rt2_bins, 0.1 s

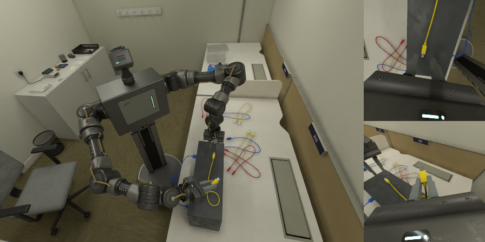R 679 92 384, 15 92 -35, 97 -7 24, 15. L 473 272 284, 12 -6 -99, -74 -67 -5, 31. Base. Camera 924 -139 1127, -63 31 -71, 52 85 -9

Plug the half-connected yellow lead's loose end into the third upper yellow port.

0 128 128 128 128 128 128 255 128 129 118 126 129 128 184 128 128 128
